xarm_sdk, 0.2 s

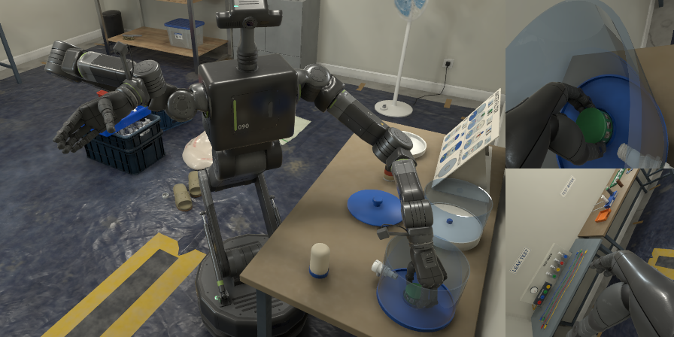R 375 -466 531, 95 -28 -16, -31 -92 -22, 96, tips 15 -12 123, 21 106 124, 4 106 125, -13 107 122, -28 104 102. L 636 266 31, -7 2 -100, -99 8 7, 49, tips 15 -14 124, 24 -78 125, 6 -78 125, -10 -43 56, -22 -41 51. Base. Camera 1188 -355 940, -79 24 -56, 31 95 -3
right.set_servo_cartesian([374.7, -465.7, 530.8, -125.3, -74.3, -72.4])
right.set_gripper_position(850)
right.move_thumb(14.9, -12.0, 123.1)
right.move_index(21.1, 105.6, 124.2)
right.move_middle(3.9, 106.3, 125.3)
right.move_ring(-12.5, 106.7, 121.6)
right.move_little(-28.1, 104.4, 102.2)
left.set_servo_cartesian([635.6, 265.9, 30.6, 175.7, 1.0, -94.9])
left.set_gripper_position(431)
left.move_thumb(15.2, -14.4, 124.4)
left.move_index(23.8, -78.0, 125.4)
left.move_middle(6.0, -78.2, 125.4)
left.move_ring(-9.9, -42.9, 56.0)
left.move_little(-21.7, -41.4, 50.8)
base.move(0.0, 0.0, 0.0)

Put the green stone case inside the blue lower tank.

right.set_servo_cartesian([374.1, -466.0, 530.9, -125.4, -74.3, -72.3])
left.set_servo_cartesian([635.3, 266.6, 26.8, 175.6, 1.0, -94.9])
left.set_gripper_position(296)
left.move_thumb(16.7, -41.6, 118.5)
left.move_index(22.0, -62.6, 122.6)
left.move_middle(6.3, -65.9, 122.8)
left.move_ring(-10.0, -43.2, 55.8)
left.move_little(-21.0, -40.6, 51.5)
